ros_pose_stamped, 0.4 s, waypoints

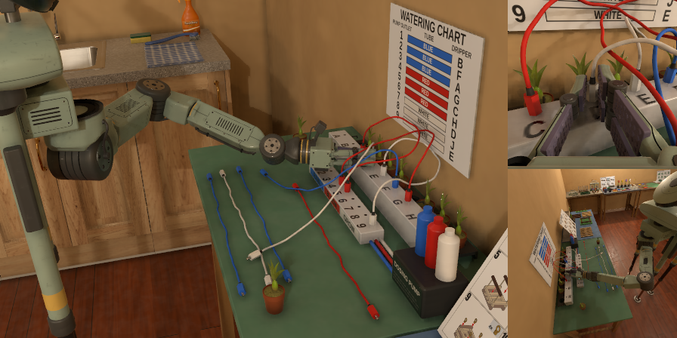R 914 -84 84, 84 -54 -6, -54 -84 0, 13. Base. Camera 134 -1215 720, 34 83 -44, 91 -41 -6
pose: {position: {x: 0.9139, y: -0.0843, z: 0.0845}, orientation: {x: 0.698, y: -0.204, z: 0.658, w: 0.194}}
gripper: {position: 0.0130}
base: {forward: 0.0000, left: 0.0000, turn_left: 0.000}

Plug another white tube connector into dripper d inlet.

pose: {position: {x: 0.9142, y: -0.0846, z: 0.0857}, orientation: {x: 0.699, y: -0.206, z: 0.658, w: 0.193}}
gripper: {position: 0.0272}
